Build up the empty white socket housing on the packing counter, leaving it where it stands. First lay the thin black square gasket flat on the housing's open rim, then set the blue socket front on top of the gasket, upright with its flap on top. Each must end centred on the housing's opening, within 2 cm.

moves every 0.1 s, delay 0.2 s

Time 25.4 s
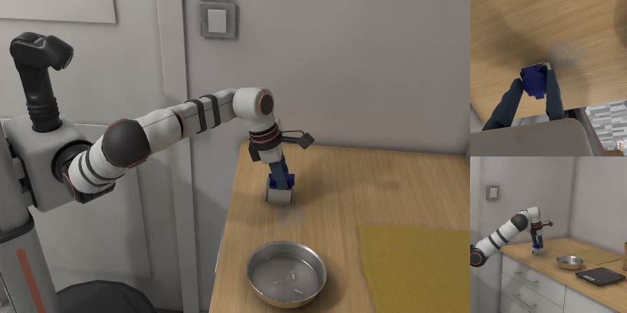C534 R527662458533594496488500401050e450612425

hold
R499500500500500500510
R499499500500500500508
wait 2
R499499501
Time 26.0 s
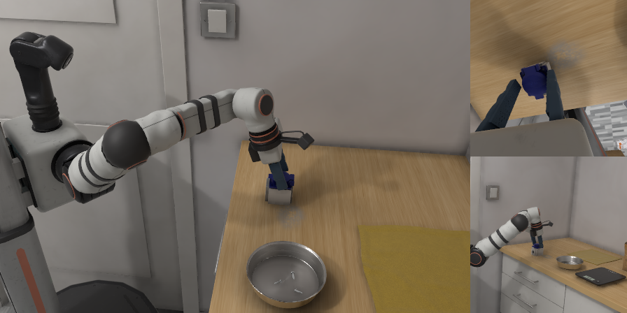C534 R527662458533594496488500401058e450612424

R497493500
R494486499500500500517
R491477500
R489470501
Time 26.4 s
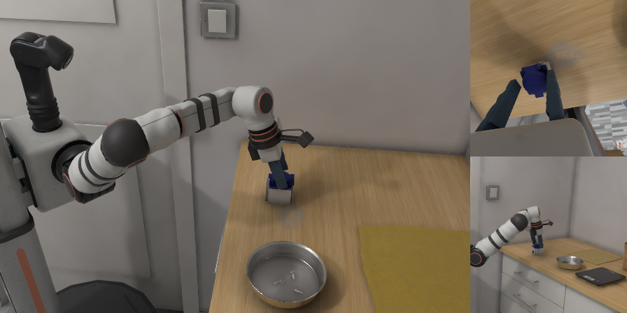C534 R526659457533594496488500401058e449611425

R489472502
R491477501
R494483501500500500500
R496488501
